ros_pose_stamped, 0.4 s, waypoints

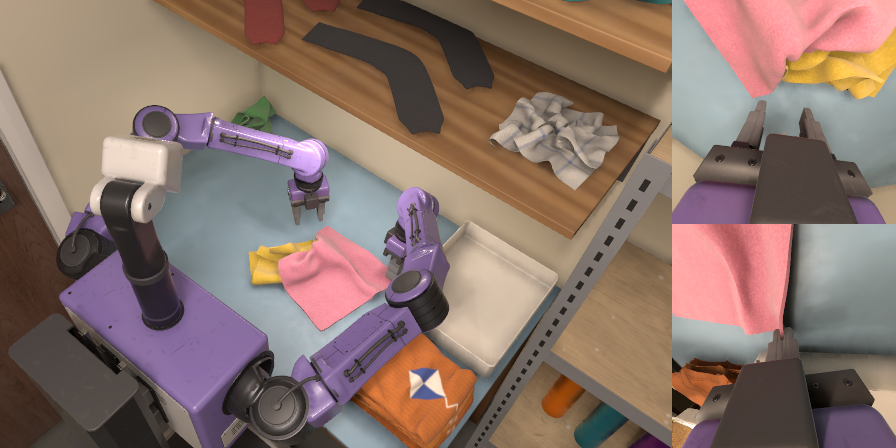R 570 -161 37, -26 1 -97, 96 -5 -26, 3. L 554 97 77, 0 0 -100, -78 62 0, 49. Base. Camera -197 -507 1189, 53 37 -76, 61 -79 4
right_pose: {position: {x: 0.5697, y: -0.1613, z: 0.0365}, orientation: {x: -0.719, y: -0.683, z: 0.091, w: 0.094}}
right_gripper: {position: 0.0028}
left_pose: {position: {x: 0.5540, y: 0.0965, z: 0.0773}, orientation: {x: -0.434, y: 0.901, z: 0.001, w: 0.003}}
left_gripper: {position: 0.0494}
base: {forward: 0.0000, left: 0.0000, turn_left: 0.000}

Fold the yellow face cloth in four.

right_pose: {position: {x: 0.5698, y: -0.1613, z: 0.0369}, orientation: {x: -0.719, y: -0.684, z: 0.086, w: 0.092}}
right_gripper: {position: 0.0019}
left_pose: {position: {x: 0.4853, y: 0.1399, z: 0.1123}, orientation: {x: -0.579, y: 0.815, z: 0.004, w: 0.002}}
left_gripper: {position: 0.0584}
base: {forward: 0.0000, left: 0.0000, turn_left: -0.001}
